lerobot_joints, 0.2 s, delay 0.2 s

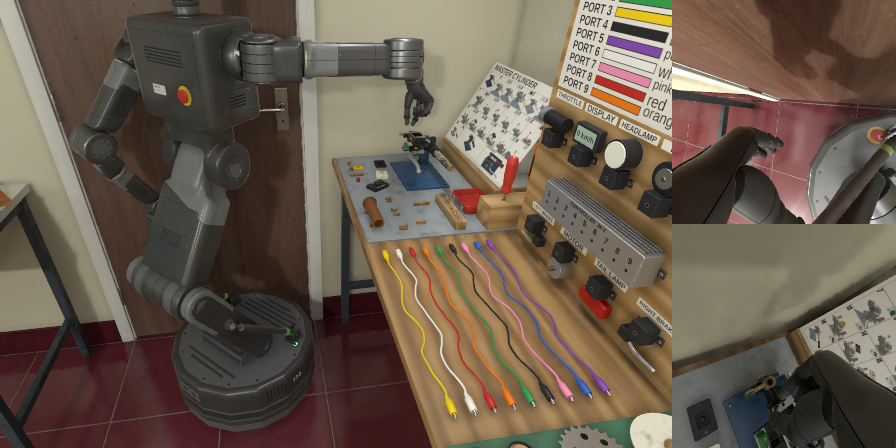R joints 89 49 -99 77 76 -66 46, 558 -339 988, -29 5 -96, 93 -23 -29, 7, tips 15 31 124, 15 62 126, 6 43 75, -10 40 66, -21 39 60. L joints -44 6 1 76 3 -39 89, -70 258 531, -11 -55 -83, 5 -84 54, 96, tips 15 12 123, 21 -106 124, 4 -106 125, -13 -107 122, -28 -104 102. Torso joints 384. Base. Camera -740 -973 1484, 68 50 -54, 59 -81 0
{"right_j1.pos": 88.7, "right_j2.pos": 49.3, "right_j3.pos": -99.0, "right_j4.pos": 76.9, "right_j5.pos": 76.1, "right_j6.pos": -66.1, "right_j7.pos": 45.6, "right_grip.pos": 7, "right_thumb_x.pos": 14.5, "right_thumb_y.pos": 30.9, "right_thumb_z.pos": 124.5, "right_index_x.pos": 15.2, "right_index_y.pos": 62.4, "right_index_z.pos": 125.8, "right_middle_x.pos": 5.9, "right_middle_y.pos": 43.4, "right_middle_z.pos": 74.7, "right_ring_x.pos": -10.1, "right_ring_y.pos": 40.4, "right_ring_z.pos": 66.1, "right_little_x.pos": -21.1, "right_little_y.pos": 39.1, "right_little_z.pos": 59.7, "left_j1.pos": -44.1, "left_j2.pos": 6.4, "left_j3.pos": 1.4, "left_j4.pos": 76.1, "left_j5.pos": 3.4, "left_j6.pos": -39.0, "left_j7.pos": 89.3, "left_grip.pos": 100, "left_thumb_x.pos": 15.1, "left_thumb_y.pos": 12.0, "left_thumb_z.pos": 123.1, "left_index_x.pos": 21.1, "left_index_y.pos": -105.7, "left_index_z.pos": 124.2, "left_middle_x.pos": 4.0, "left_middle_y.pos": -106.2, "left_middle_z.pos": 125.3, "left_ring_x.pos": -12.5, "left_ring_y.pos": -106.9, "left_ring_z.pos": 121.5, "left_little_x.pos": -28.1, "left_little_y.pos": -104.4, "left_little_z.pos": 102.2, "t1.pos": 384.3, "forward.pos": 0.0, "left.pos": 0.0, "turn_left.pos": 0.0}

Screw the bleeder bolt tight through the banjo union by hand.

{"right_j1.pos": 90.3, "right_j2.pos": 65.7, "right_j3.pos": -103.2, "right_j4.pos": 101.4, "right_j5.pos": 58.3, "right_j6.pos": -75.2, "right_j7.pos": 78.8, "right_grip.pos": 11, "right_thumb_x.pos": 14.6, "right_thumb_y.pos": 28.4, "right_thumb_z.pos": 124.5, "right_index_x.pos": 14.5, "right_index_y.pos": 65.0, "right_index_z.pos": 125.9, "right_middle_x.pos": 5.8, "right_middle_y.pos": 43.2, "right_middle_z.pos": 74.6, "right_ring_x.pos": -10.4, "right_ring_y.pos": 40.0, "right_ring_z.pos": 66.4, "right_little_x.pos": -21.4, "right_little_y.pos": 38.5, "right_little_z.pos": 59.2, "left_j1.pos": -44.0, "left_j2.pos": 6.4, "left_j3.pos": 1.4, "left_j4.pos": 75.9, "left_j5.pos": 3.4, "left_j6.pos": -38.9, "left_j7.pos": 89.3, "left_grip.pos": 100, "left_thumb_x.pos": 15.1, "left_thumb_y.pos": 12.0, "left_thumb_z.pos": 123.1, "left_index_x.pos": 21.1, "left_index_y.pos": -105.7, "left_index_z.pos": 124.2, "left_middle_x.pos": 4.0, "left_middle_y.pos": -106.2, "left_middle_z.pos": 125.3, "left_ring_x.pos": -12.5, "left_ring_y.pos": -106.9, "left_ring_z.pos": 121.5, "left_little_x.pos": -28.1, "left_little_y.pos": -104.4, "left_little_z.pos": 102.2, "t1.pos": 385.0, "forward.pos": -0.1, "left.pos": 0.1, "turn_left.pos": 0.0}
